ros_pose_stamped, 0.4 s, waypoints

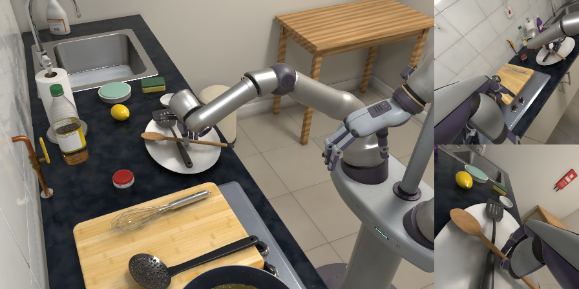R 579 -423 942, -1 0 -100, -45 -89 0, 6, tips 17 40 137, 24 64 138, 5 62 138, -13 59 134. L 381 119 1219, 0 0 -100, -93 37 0, 106, tips 17 12 136, 28 -115 137, 6 -116 138, -18 -116 134. Camera 943 616 1810, -32 -71 -63, -91 42 -1
right_pose: {position: {x: 0.5793, y: -0.4225, z: 0.9423}, orientation: {x: 0.973, y: -0.230, z: -0.006, w: 0.001}}
right_gripper: {position: 0.0064}
right_thumb: {thumb_x: 0.0169, thumb_y: 0.0399, thumb_z: 0.1366}
right_index: {index_x: 0.0235, index_y: 0.0637, index_z: 0.1380}
right_middle: {middle_x: 0.0055, middle_y: 0.0619, middle_z: 0.1378}
right_ring: {ring_x: -0.0125, ring_y: 0.0593, ring_z: 0.1338}
left_pose: {position: {x: 0.3814, y: 0.1185, z: 1.2190}, orientation: {x: -0.563, y: 0.826, z: -0.001, w: 0.000}}
left_gripper: {position: 0.1056}
left_thumb: {thumb_x: 0.0166, thumb_y: 0.0121, thumb_z: 0.1358}
left_index: {index_x: 0.0284, index_y: -0.1149, index_z: 0.1373}
left_middle: {middle_x: 0.0055, middle_y: -0.1156, middle_z: 0.1378}
left_ring: {ring_x: -0.0176, ring_y: -0.1160, ring_z: 0.1338}

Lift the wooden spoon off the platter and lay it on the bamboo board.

right_pose: {position: {x: 0.5726, y: -0.4200, z: 0.9743}, orientation: {x: 0.974, y: -0.228, z: -0.006, w: 0.001}}
right_gripper: {position: 0.0000}
right_thumb: {thumb_x: 0.0179, thumb_y: 0.0610, thumb_z: 0.1286}
right_index: {index_x: 0.0225, index_y: 0.0506, index_z: 0.1330}
right_middle: {middle_x: 0.0055, middle_y: 0.0558, middle_z: 0.1348}
right_ring: {ring_x: -0.0126, ring_y: 0.0568, ring_z: 0.1329}
